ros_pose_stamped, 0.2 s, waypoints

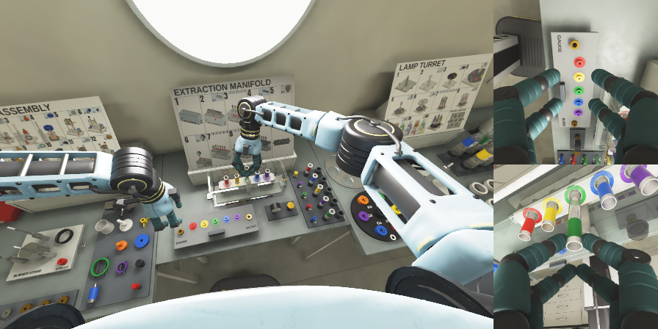R 483 -35 162, -36 12 -93, -32 -95 0, 11, tips 19 -15 130, 19 12 131, -19 8 129, -19 -6 128. L 332 187 205, 0 0 -100, 99 13 0, 31, tips 19 23 131, 19 -23 131, -19 -23 131, -19 23 131. Base. Head -5 55. Camera 126 -5 717, 57 -5 -82, -9 -100 0
right_pose: {position: {x: 0.4833, y: -0.0351, z: 0.1618}, orientation: {x: -0.968, y: 0.161, z: 0.191, w: 0.030}}
right_gripper: {position: 0.0105}
right_thumb: {thumb_x: 0.0186, thumb_y: -0.0146, thumb_z: 0.1305}
right_index: {index_x: 0.0186, index_y: 0.0122, index_z: 0.1309}
right_middle: {middle_x: -0.0186, middle_y: 0.0076, middle_z: 0.1287}
right_ring: {ring_x: -0.0186, ring_y: -0.0065, ring_z: 0.1283}
left_pose: {position: {x: 0.3316, y: 0.1869, z: 0.2048}, orientation: {x: 0.661, y: 0.750, z: 0.000, w: 0.000}}
left_gripper: {position: 0.0305}
left_thumb: {thumb_x: 0.0187, thumb_y: 0.0234, thumb_z: 0.1308}
left_index: {index_x: 0.0186, index_y: -0.0233, index_z: 0.1310}
left_middle: {middle_x: -0.0186, middle_y: -0.0227, middle_z: 0.1312}
left_ring: {ring_x: -0.0186, ring_y: 0.0227, ring_z: 0.1310}
base: {forward: 0.0000, left: 0.0000, turn_left: 0.000}
head: {pan: -0.089, tilt: 0.961}

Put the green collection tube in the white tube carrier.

right_pose: {position: {x: 0.4836, y: -0.0361, z: 0.1291}, orientation: {x: -0.968, y: 0.161, z: 0.190, w: 0.030}}
right_gripper: {position: 0.0000}
right_thumb: {thumb_x: 0.0186, thumb_y: -0.0098, thumb_z: 0.1288}
right_index: {index_x: 0.0186, index_y: 0.0036, index_z: 0.1278}
right_middle: {middle_x: -0.0186, middle_y: 0.0061, middle_z: 0.1275}
right_ring: {ring_x: -0.0186, ring_y: -0.0057, ring_z: 0.1279}
left_gripper: {position: 0.0303}
left_thumb: {thumb_x: 0.0187, thumb_y: 0.0233, thumb_z: 0.1308}
left_index: {index_x: 0.0186, index_y: -0.0231, index_z: 0.1309}
left_middle: {middle_x: -0.0186, middle_y: -0.0228, middle_z: 0.1311}
left_ring: {ring_x: -0.0186, ring_y: 0.0225, ring_z: 0.1310}
base: {forward: -0.0002, left: 0.0001, turn_left: 0.000}
head: {pan: -0.092, tilt: 0.960}
